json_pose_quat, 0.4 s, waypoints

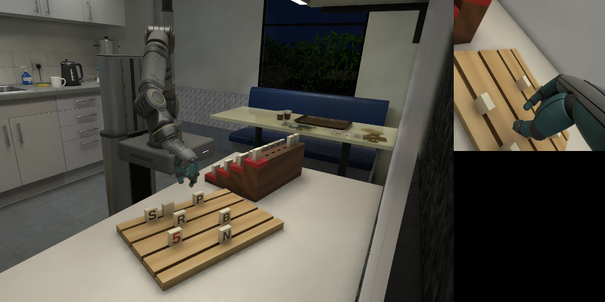R 411 -302 954, 0 -1 -100, 100 -1 0, 11, tips 13 23 104, 13 56 105, 6 37 62. Base. Camera 848 -833 1274, -49 81 -32, 85 52 4
{"arm": {"position": [0.411, -0.302, 0.954], "rotation": [0.005, 0.711, 0.703, -0.003], "gripper": 0.011, "thumb": [0.013, 0.023, 0.104], "index": [0.013, 0.056, 0.105], "middle": [0.006, 0.037, 0.062]}, "base": [0.000, 0.000, 0.000]}

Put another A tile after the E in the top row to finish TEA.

{"arm": {"position": [0.387, -0.345, 0.926], "rotation": [0.001, 0.810, 0.586, 0.003]}}
